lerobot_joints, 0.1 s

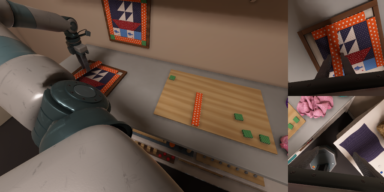R joints 105 68 -80 123 -72 106 -103, 452 -365 274, 0 0 -100, -32 -95 0, 128. L joints 50 115 -81 91 108 -62 -13, 209 810 72, 0 0 -100, 25 -97 0, 34. Torso joints 660. Base. Head 52 50. Camera 99 62 581, 39 51 -77, 79 -61 0
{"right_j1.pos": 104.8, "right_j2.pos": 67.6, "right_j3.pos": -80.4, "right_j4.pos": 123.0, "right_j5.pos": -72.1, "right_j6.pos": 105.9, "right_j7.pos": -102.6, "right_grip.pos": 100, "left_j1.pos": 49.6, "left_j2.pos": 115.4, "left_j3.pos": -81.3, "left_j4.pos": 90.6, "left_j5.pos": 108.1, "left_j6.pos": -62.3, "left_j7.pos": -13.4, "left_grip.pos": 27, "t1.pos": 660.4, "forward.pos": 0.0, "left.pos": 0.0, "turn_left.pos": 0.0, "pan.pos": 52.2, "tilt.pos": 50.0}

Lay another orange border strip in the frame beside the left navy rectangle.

{"right_j1.pos": 104.8, "right_j2.pos": 67.5, "right_j3.pos": -80.4, "right_j4.pos": 123.0, "right_j5.pos": -72.2, "right_j6.pos": 105.9, "right_j7.pos": -102.6, "right_grip.pos": 100, "left_j1.pos": 51.1, "left_j2.pos": 115.7, "left_j3.pos": -86.5, "left_j4.pos": 81.1, "left_j5.pos": 112.9, "left_j6.pos": -62.3, "left_j7.pos": -16.8, "left_grip.pos": 21, "t1.pos": 660.4, "forward.pos": 0.0, "left.pos": 0.0, "turn_left.pos": 0.0, "pan.pos": 52.2, "tilt.pos": 50.0}
